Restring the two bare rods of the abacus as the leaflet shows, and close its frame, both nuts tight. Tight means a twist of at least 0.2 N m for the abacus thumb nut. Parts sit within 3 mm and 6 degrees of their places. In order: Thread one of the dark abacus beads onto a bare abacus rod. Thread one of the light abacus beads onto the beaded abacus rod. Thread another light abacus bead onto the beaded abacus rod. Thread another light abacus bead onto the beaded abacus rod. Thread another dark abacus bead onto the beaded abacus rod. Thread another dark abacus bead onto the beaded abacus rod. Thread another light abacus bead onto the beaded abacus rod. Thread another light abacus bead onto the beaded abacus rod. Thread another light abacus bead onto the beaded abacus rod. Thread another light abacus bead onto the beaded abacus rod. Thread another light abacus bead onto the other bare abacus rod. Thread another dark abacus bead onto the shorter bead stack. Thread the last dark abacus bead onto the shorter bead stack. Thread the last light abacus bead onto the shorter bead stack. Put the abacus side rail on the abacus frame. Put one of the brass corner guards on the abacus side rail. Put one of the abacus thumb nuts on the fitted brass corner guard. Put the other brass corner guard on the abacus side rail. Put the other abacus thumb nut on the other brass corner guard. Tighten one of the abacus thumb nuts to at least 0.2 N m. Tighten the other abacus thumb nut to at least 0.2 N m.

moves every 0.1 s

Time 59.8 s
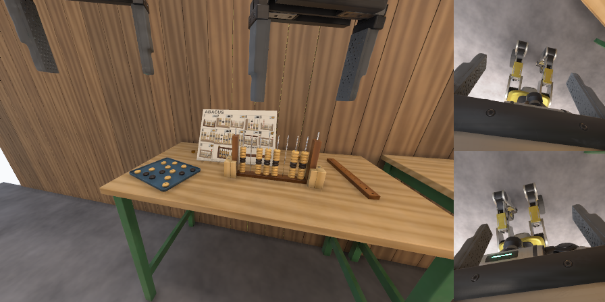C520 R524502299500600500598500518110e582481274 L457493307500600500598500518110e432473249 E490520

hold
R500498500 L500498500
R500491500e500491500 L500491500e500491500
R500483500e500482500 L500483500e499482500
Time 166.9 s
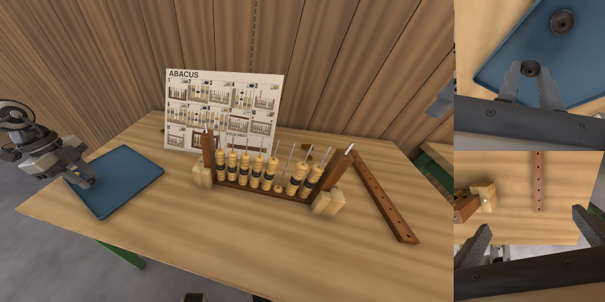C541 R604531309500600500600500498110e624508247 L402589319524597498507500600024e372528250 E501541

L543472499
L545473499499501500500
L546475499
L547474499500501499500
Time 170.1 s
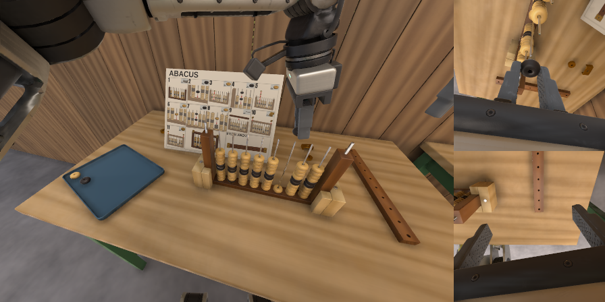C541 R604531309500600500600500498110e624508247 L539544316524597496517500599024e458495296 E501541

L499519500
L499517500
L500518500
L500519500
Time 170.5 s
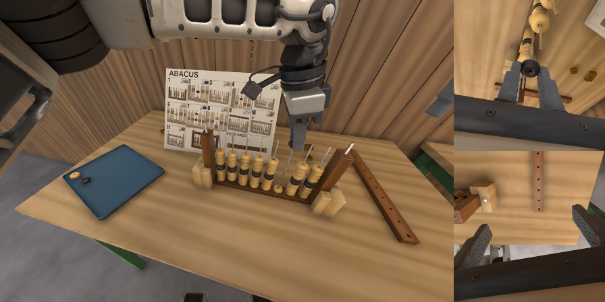C541 R604531309500600500600500498110e624508247 L539552315523597496517500599024e457498298 E501541

L500512500
L500504500
hold
hold
L500500500500500500514
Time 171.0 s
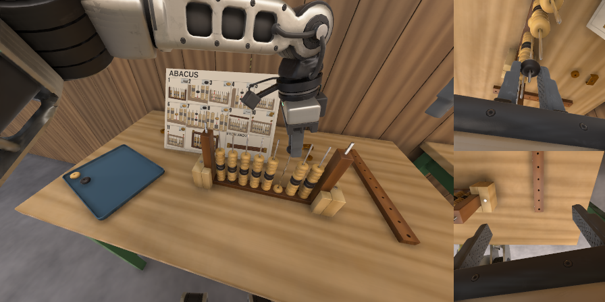C541 R604531309500600500600500498110e624508247 L539557315523597496517500599024e457499298 E501541

L500500500500500500512
hold
hold
L500492500
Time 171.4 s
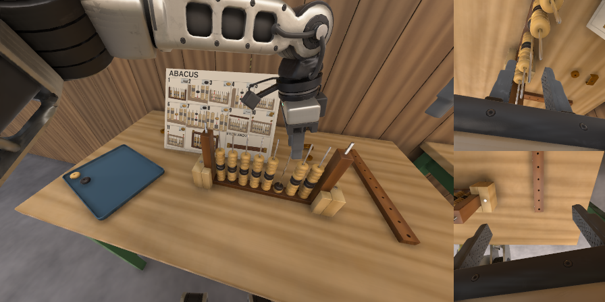C541 R604531309500600500600500498110e624508247 L539557315524597496517500599036e457499298 E501541

L499478500e501489495
L490470501e491485494
L473473502e475486496
L457481503e460489497
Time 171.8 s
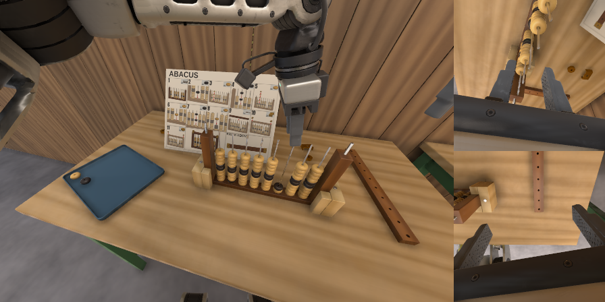C541 R604531309500600500600500498110e624508247 L534547316524597496517500599036e452495296 E501541

L449489504500499500500
L447494503
L446496503499499500500
L446496504
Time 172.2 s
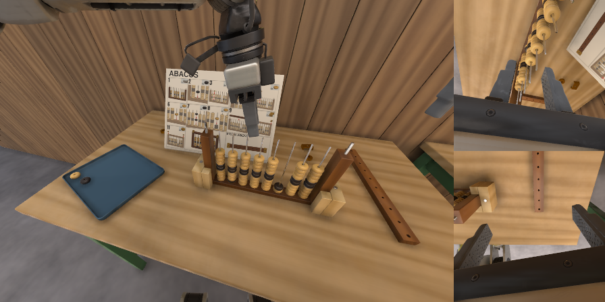C541 R604531309500600500600500498110e624508247 L511543317524597496515500599036e430493294 E501541

L446497504500499501500
L446498504500499501500e456503484
L446499504
L447503503499499500500
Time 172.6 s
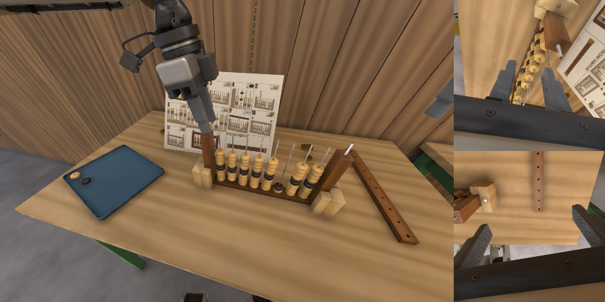C541 R604531309500600500600500498110e624508247 L488542319524597497514500599036e411496288 E501541

L448511503
L449517504500499501500
L450520504500499501500e467517479
L451521503e470517478
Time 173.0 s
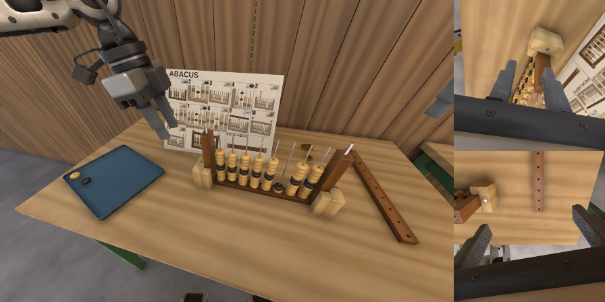C541 R604531309500600500600500498110e624508247 L466548320524597497512500599036e395503280 E501541

L451521503500499500500e472519478
L450522503e475520478
L450522504500499501500
L451522504500499501500
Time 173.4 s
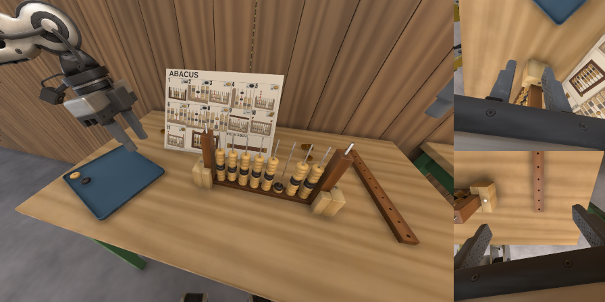C541 R604531309500600500600500498110e624508247 L447556322524597497511500599036e383512270 E501541

L451521503500499500500
L450521503500499500500
L450521504
L451521504500499501500
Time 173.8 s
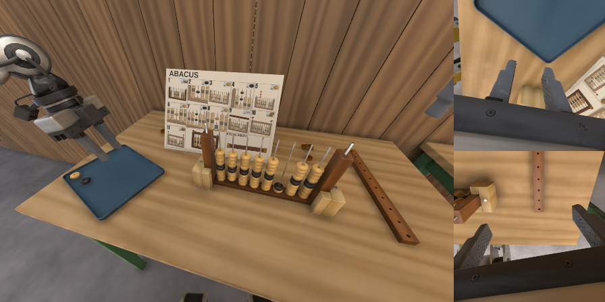C541 R604531309500600500600500498110e624508247 L423567324525597497510500599036e377520261 E501541

L451521503
L451521503500499500500e494508486
L450521504500499500500e496505490
L452521504
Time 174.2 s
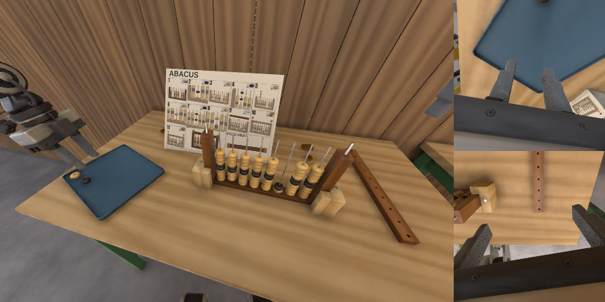C541 R604531309500600500600500498110e624508247 L401576325525597498509500600036e374524256 E501541

L454523503500499501500
L463524502
L478524501
L491518501
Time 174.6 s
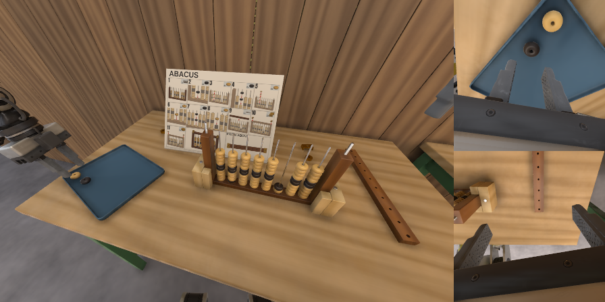C541 R604531309500600500600500498110e624508247 L386586326525597498508500600036e374527255 E501541

L498509501
hold
L501500500500499500500
hold
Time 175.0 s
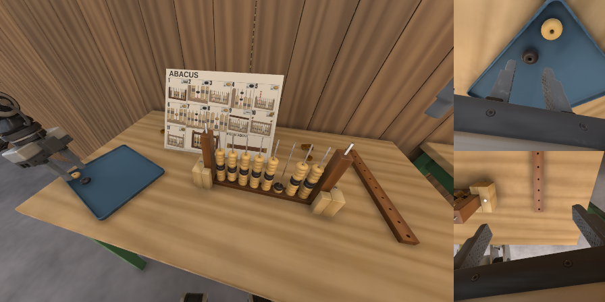C541 R604531309500600500600500498110e624508247 L385588326524597498507500600036e374527256 E501541

L500499500
hold
hold
hold
hold
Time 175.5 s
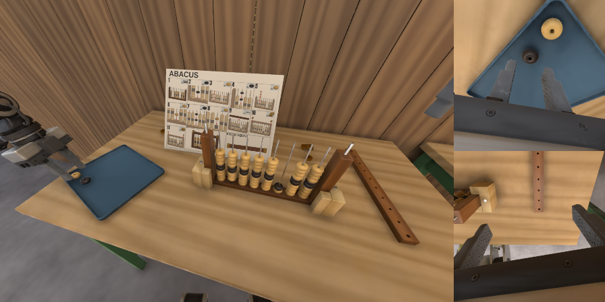C541 R604531309500600500600500498110e624508247 L385588326524597498507500600036e374527255 E501541

L502508500
L504515500
L504517499
L504514499
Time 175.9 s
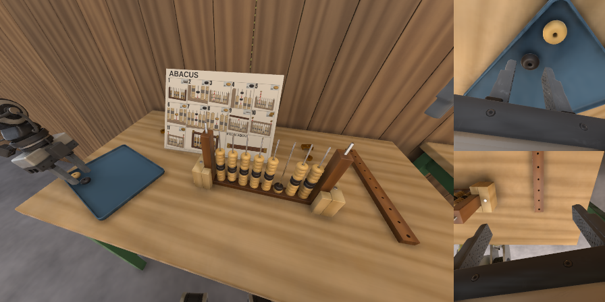C541 R604531309500600500600500498110e624508247 L387594326524597498507500600036e374528256 E501541

L503513500
L503511500
L502507500
hold
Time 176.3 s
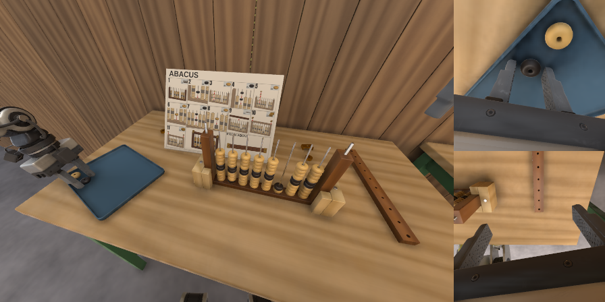C541 R604531309500600500600500498110e624508247 L388598326524597498507500600036e374529256 E501541

L500500500
L500500500501500500481
hold
hold
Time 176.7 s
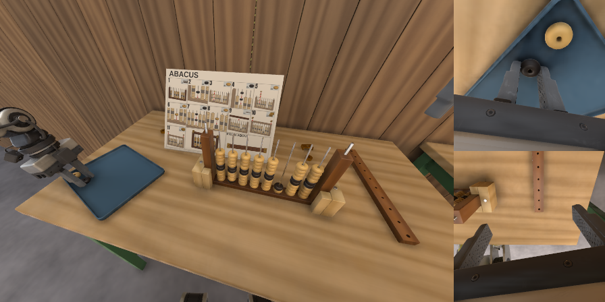C541 R604531309500600500600500498110e624508247 L388598326524597499507500600024e374529256 E501541

hold
L500497500
L503485500500500500490
L510473499
L525468498499501500500
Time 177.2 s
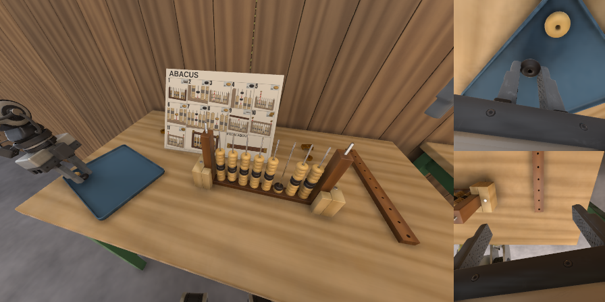C541 R604531309500600500600500498110e624508247 L390592326524597499507499600024e373528255 E501541

L539470497499501500500e501491500
L547472497e502490504
L549473497500501500500e503490506
L550474497e505489511
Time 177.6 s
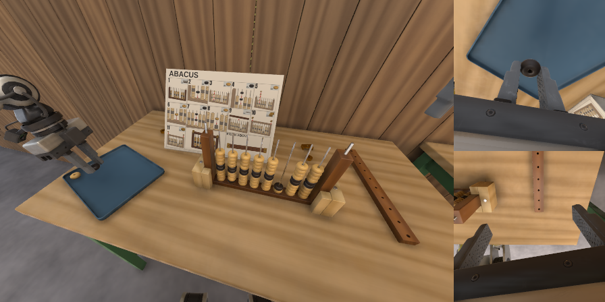C541 R604531309500600500600500498110e624508247 L408579325524597498508500600024e374524256 E501541

L550474497e507487514
L550474497500501499500
L549474496500502499500
L549474496
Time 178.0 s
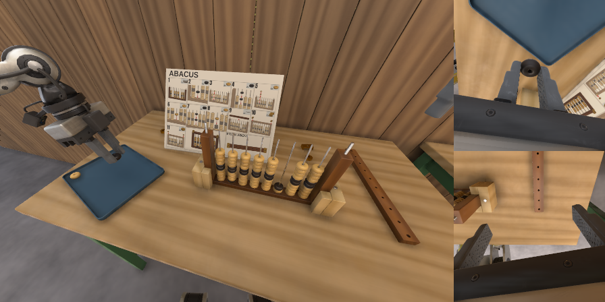C541 R604531309500600500600500498110e624508247 L430568323524597498510500599024e378518263 E501541

L549474497
L550475497500501500500e519479523
L550474497e523477524
L549474497e525477523
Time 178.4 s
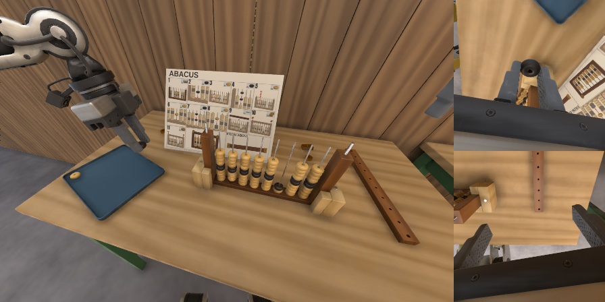C541 R604531309500600500600500498110e624508247 L451557321523597498511500599024e386510273 E501541

L549474497500501499500e527479522
L549474497e530479521
L550475497500501499500e533479520
L551479497e536480519
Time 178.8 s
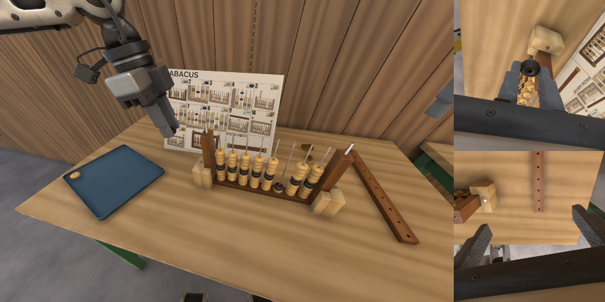C541 R604531309500600500600500498110e624508247 L473545320524597497512500599024e399500283 E501541

L552486497500501500500e539483519
L554492496500501500500e542486518
L555498496500501500500e543490517
L556501497500501499500e545493515
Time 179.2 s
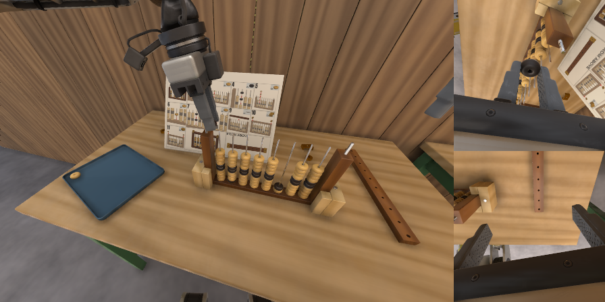C541 R604531309500600500600500498110e624508247 L496541318523597496514500599024e418494291 E501541

L556502497500501499500
L556502496501501499500
L555502496501501500500
L554502496500501500500
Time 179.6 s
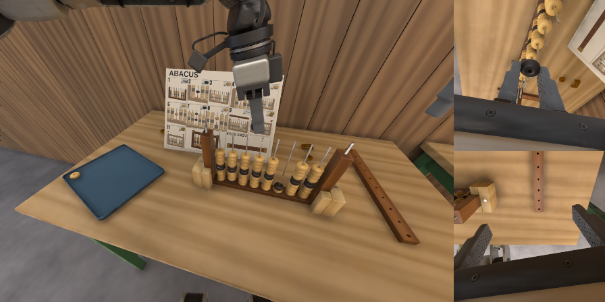C541 R604531309500600500600500498110e624508247 L520542317523597496515500599024e439492295 E501541

L552502497500501499500
L541504498
L528505498
L514503499
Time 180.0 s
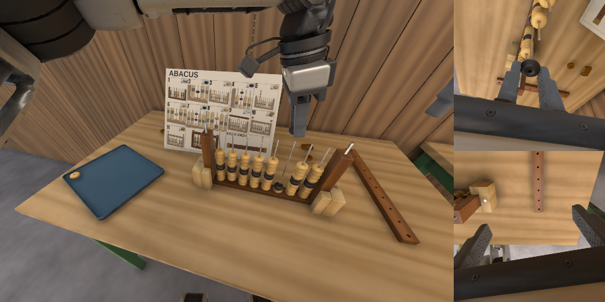C541 R604531309500600500600500498110e624508247 L538544315524597496516500599024e456495296 E501541

L504501500500501500500
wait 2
L500500500
hold
L500505500
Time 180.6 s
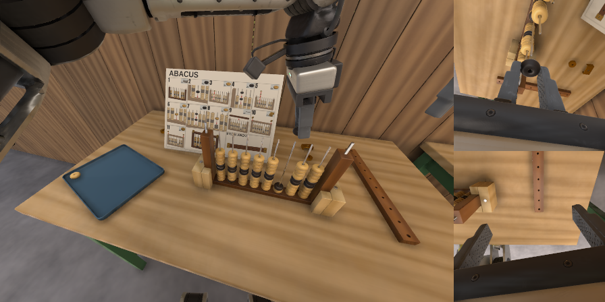C541 R604531309500600500600500498110e624508247 L539544315524597496517500599024e458495296 E501541

L500513500e499501501
L500519501
L500518500
L500518500
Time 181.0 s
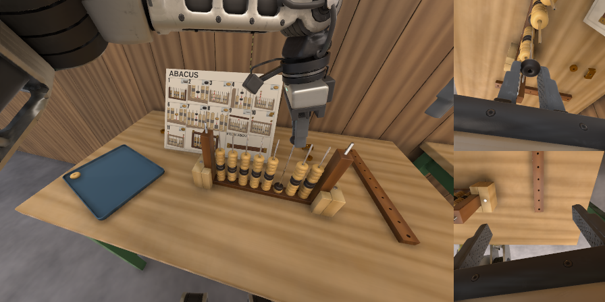C541 R604531309500600500600500498110e624508247 L539551315524597496517500599024e457497297 E501541

L500519500
L500516500
L500508500
hold
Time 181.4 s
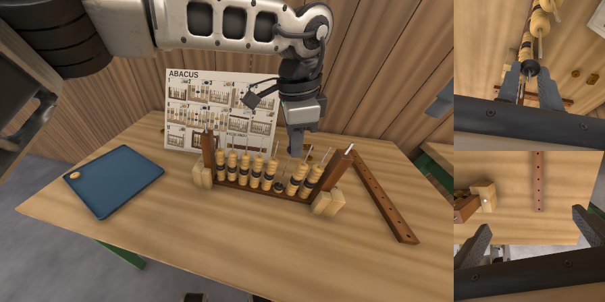C541 R604531309500600500600500498110e624508247 L539557315524597496517500599024e457499298 E501541

hold
L500500500500500500515
L500500500500500500512
hold
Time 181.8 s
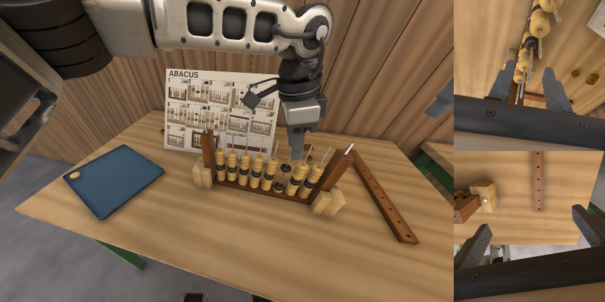C541 R604531309500600500600500498110e624508247 L539557315524597496517500599036e457499298 E501541

hold
L500492500
L499478500
L490470501500499500494
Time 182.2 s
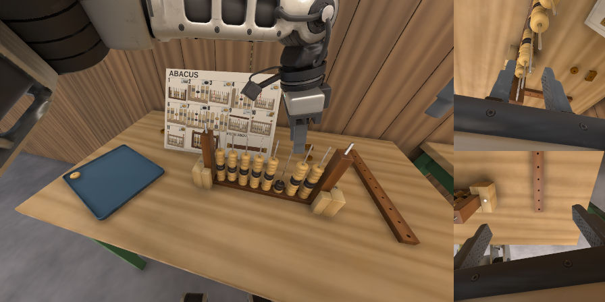C541 R604531309500600500600500498110e624508247 L539551315524597496517500599030e457498297 E501541

L473472503500498500500
L458480504500497500500
L450489505500496500500
L447494505500496500500e450493493
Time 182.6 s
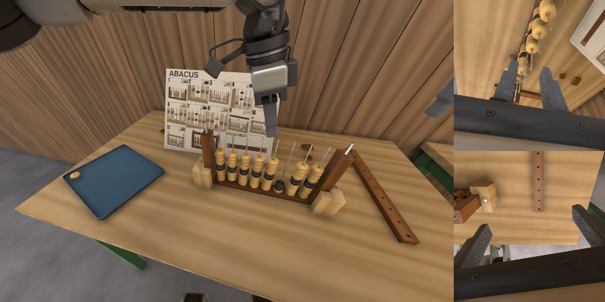C541 R604531309500600500600500498110e624508247 L520543317524597497512500599030e442493296 E501541

L446496505500496500500
L446496504500496500500
L447497505500496501500
L447497505500496501500
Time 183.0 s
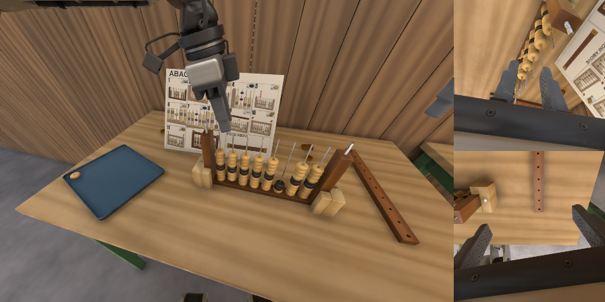C541 R604531309500600500600500498110e624508247 L497542319524597499506499600030e420493291 E501541

L446498505499495500500
L446503505499495500500e460508481
L448511505500496501500
L450516504500497501500
